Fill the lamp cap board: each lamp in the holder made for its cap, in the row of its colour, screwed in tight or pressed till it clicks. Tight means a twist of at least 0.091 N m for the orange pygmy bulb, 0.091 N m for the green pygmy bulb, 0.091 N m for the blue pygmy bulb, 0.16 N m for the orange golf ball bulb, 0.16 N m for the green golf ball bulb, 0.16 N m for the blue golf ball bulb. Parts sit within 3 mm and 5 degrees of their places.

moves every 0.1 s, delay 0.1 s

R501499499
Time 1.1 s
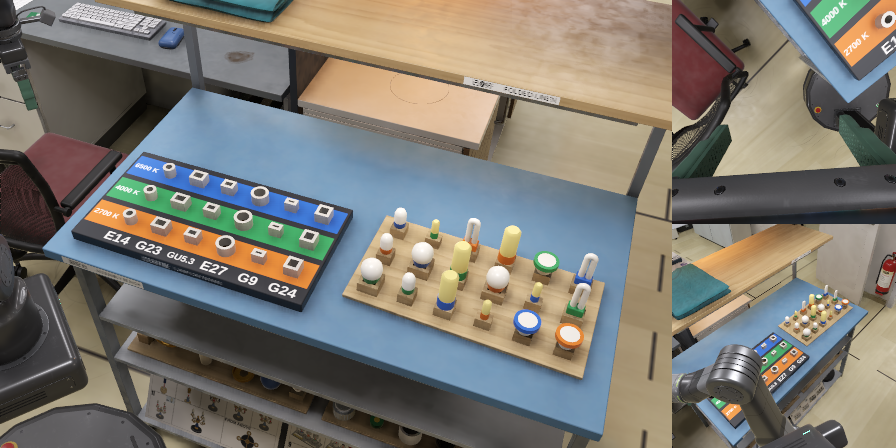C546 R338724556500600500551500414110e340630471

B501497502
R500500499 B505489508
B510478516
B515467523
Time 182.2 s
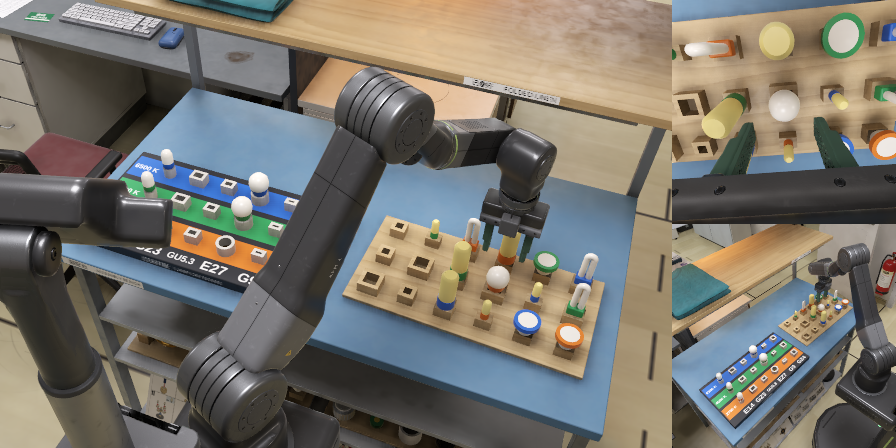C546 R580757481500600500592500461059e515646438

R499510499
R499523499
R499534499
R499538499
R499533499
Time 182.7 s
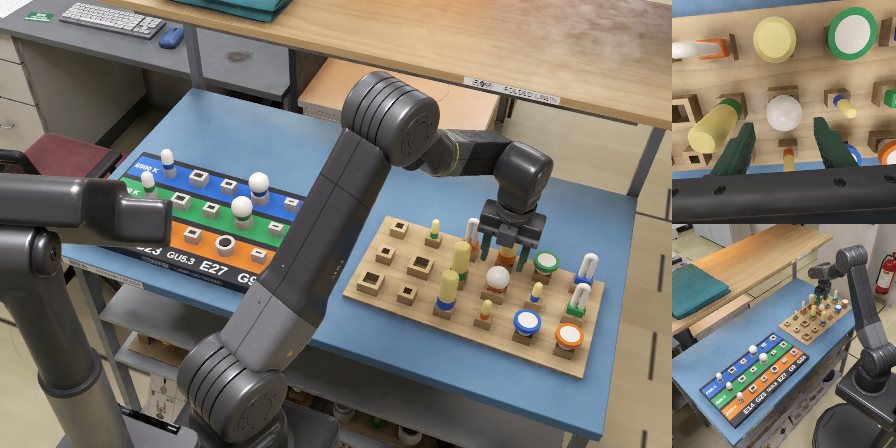C546 R580768481500600500592500461059e519652443

R499522499
R498512499
R498506499500500500460
R499502500500500500460
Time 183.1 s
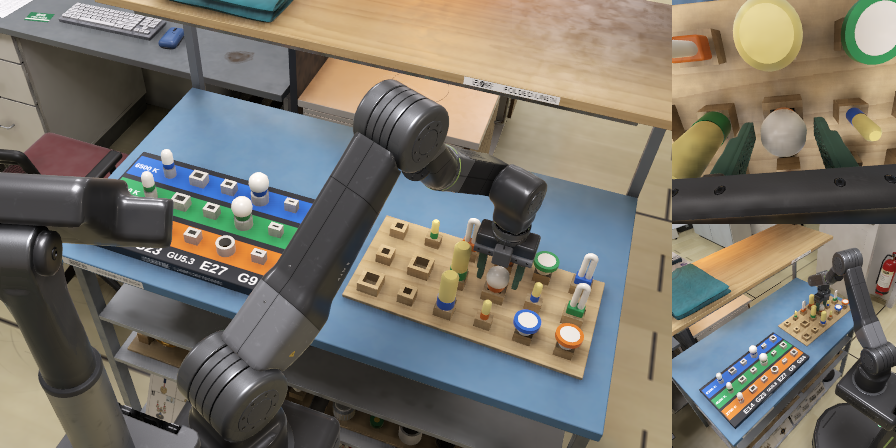C546 R580777480500600500592500461059e521655445

R499499500500500500460
R499498500500500500460
R499498499500500500490
R499499499500500500490
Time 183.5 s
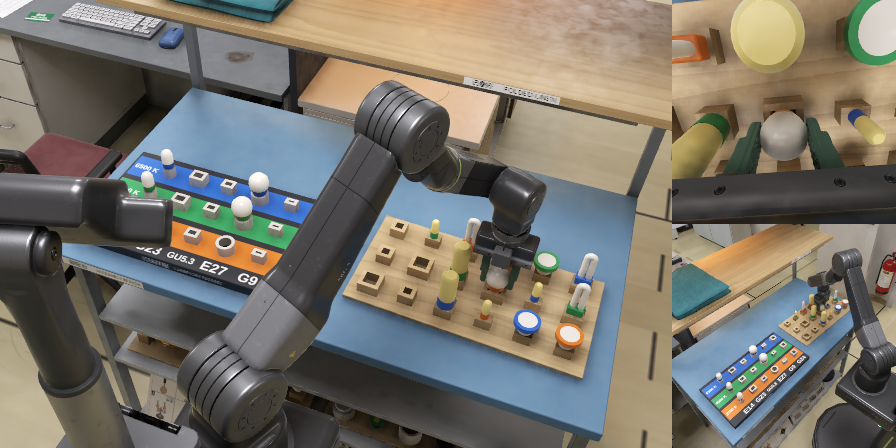C546 R580778481500600500592500461043e522656445

R499497500500500500490
R499488500
R499477500500499499500
R498464499500492499500
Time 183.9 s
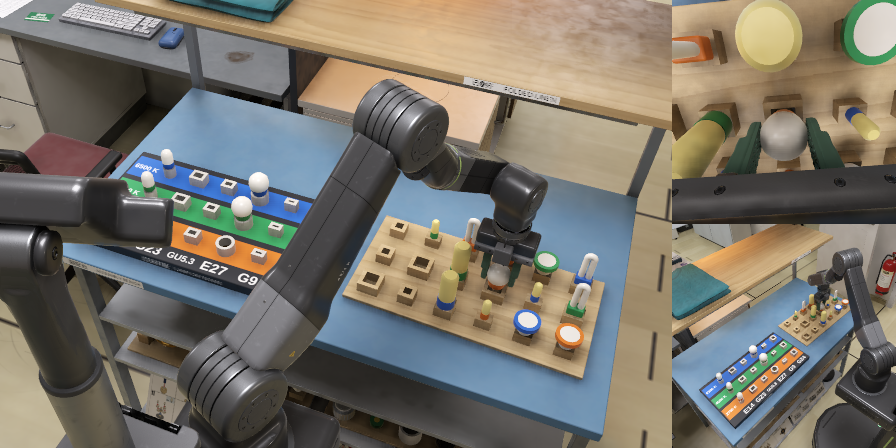C546 R580773481500600500592500462043e520653443

R497454499500482500500
R491446501500472501500
R481444503500464500500
R465452506500460500500
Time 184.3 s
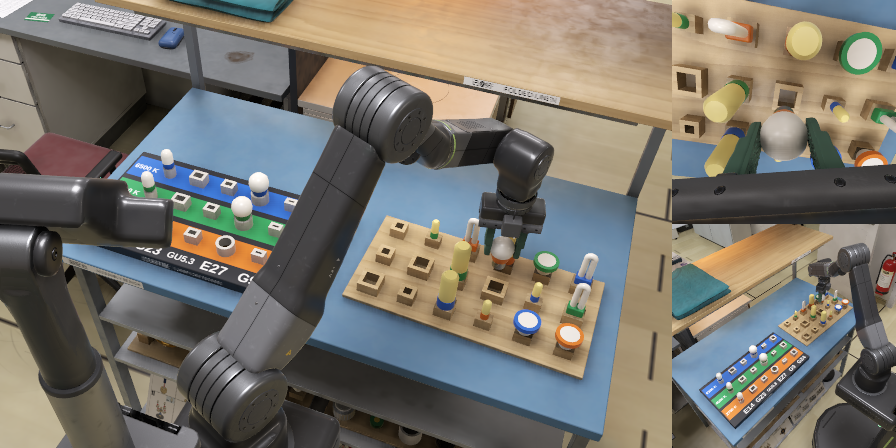C546 R577754481500600500600500493043e514646438

R452463508500460500500
R443479510500460500500
R438492511500460500500
R437498512499460501500
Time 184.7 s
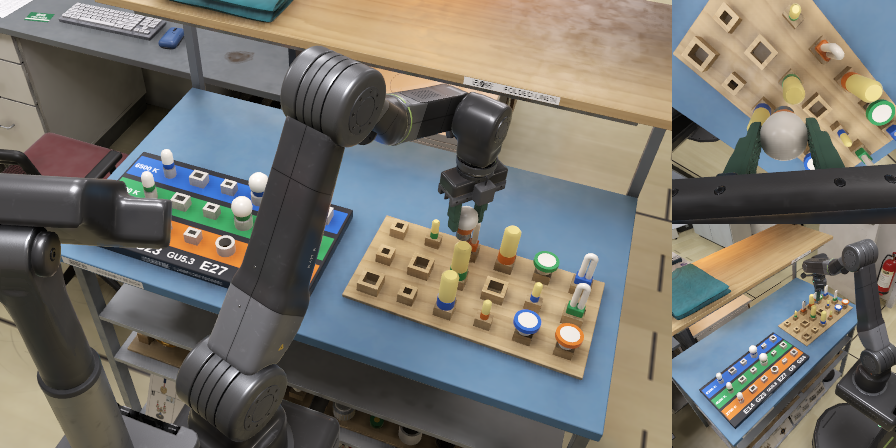C546 R552741485501600500581499558043e495633431

R437499512500460501500
R436499511500460500500
R436499511500460500500
R437499511500460501500
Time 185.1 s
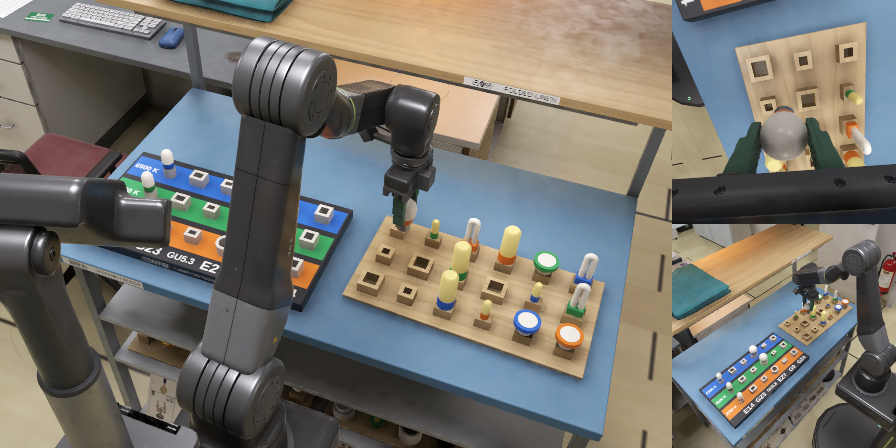C546 R528740489501600500540500592043e484629429

R437500511500460501500
R437500511501461501500
R437500511501461501500
R438499512500460501500
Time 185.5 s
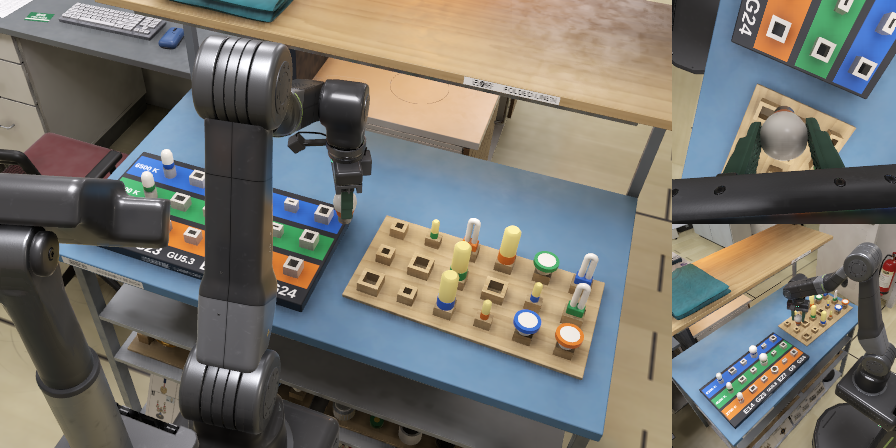C546 R500741494500600500481500598043e473626426

R437500512500460501500
R437502512500460501500
R437503511500460501500
R438504512500460501500
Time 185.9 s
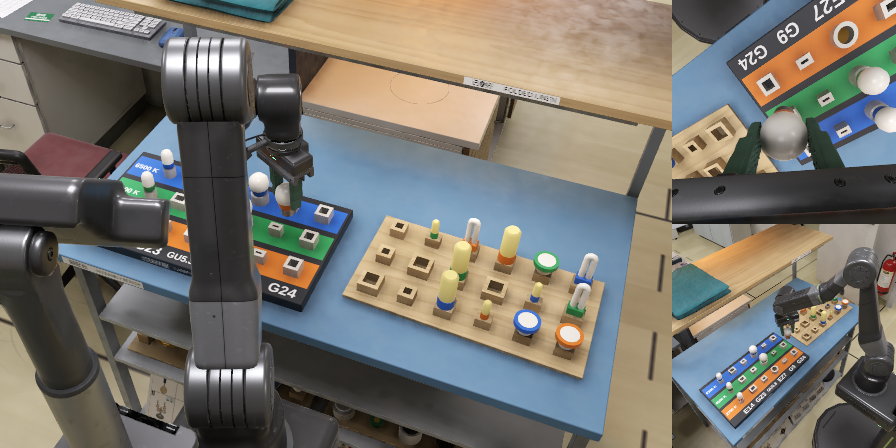C546 R473741498500600499427501569043e463626426

R440505512501460501500
R448505510501461501500
R458504508500462501500
R472503505500469501500
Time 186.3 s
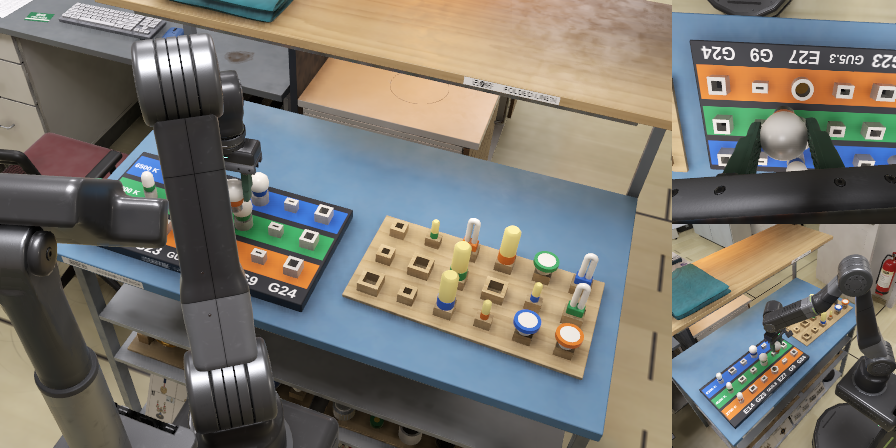C546 R448743502501600500401501515043e453628429

R484502503500478501500
R494501501500488500500
hold
hold
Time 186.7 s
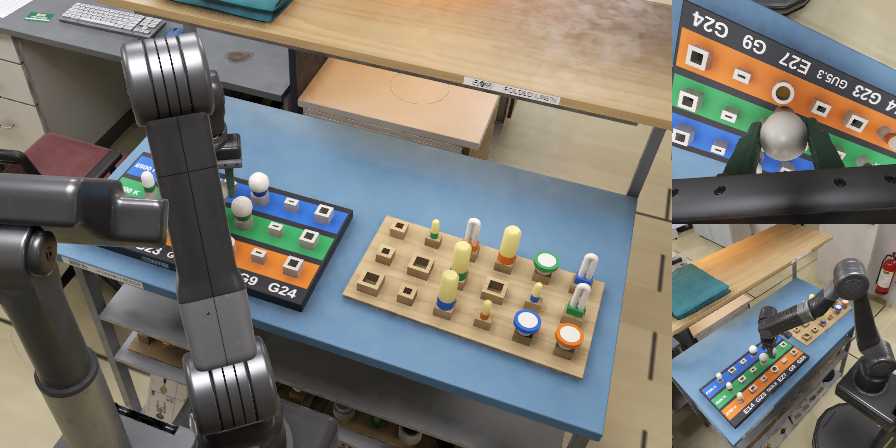C546 R442744504500600499401500487043e449629431

hold
hold
hold
R502499498
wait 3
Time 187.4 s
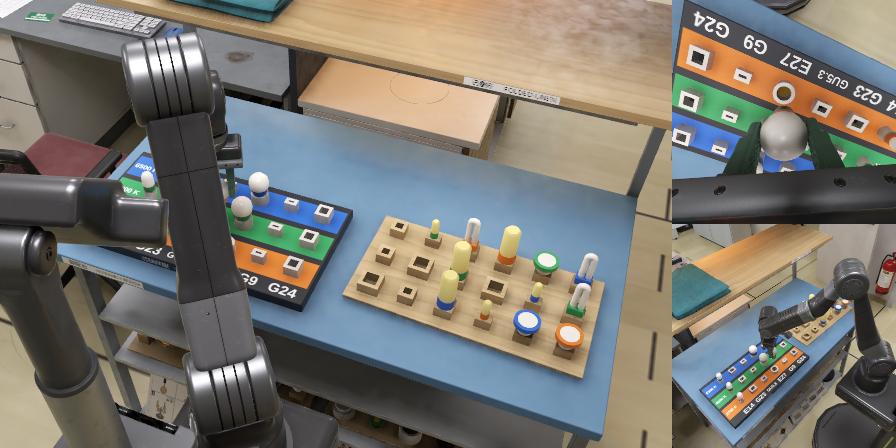C546 R442744504500600500401500487043e449629431

R501512499
R501526499
R501538500
R501543500
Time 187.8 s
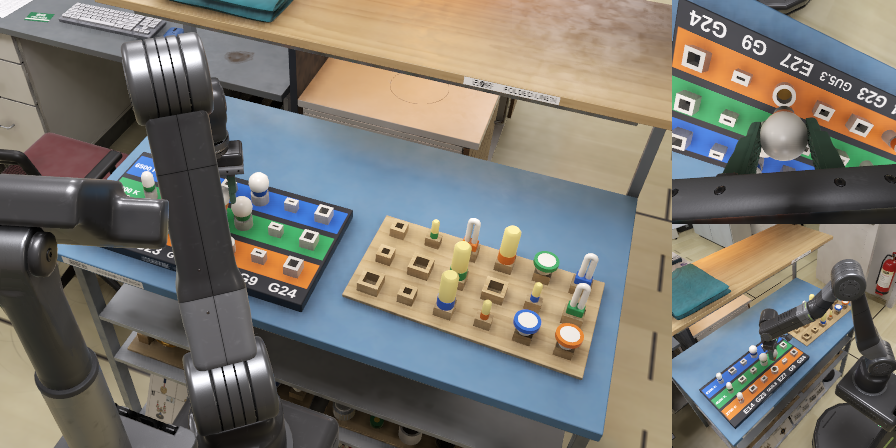C546 R442752504500600499401500487043e447632437

R501536499
R500523499
R500513498
R501509498
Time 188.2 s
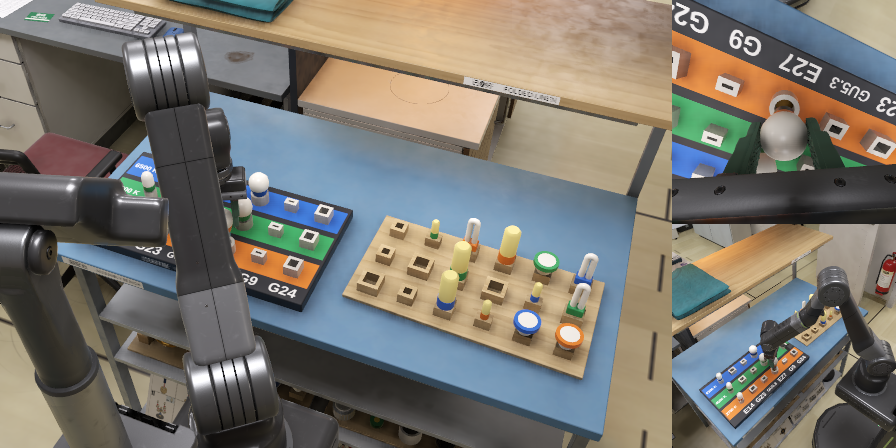C546 R442765504500600499401500487043e445636444

R501507499
R501507499
R500507499
R500507499501503501500
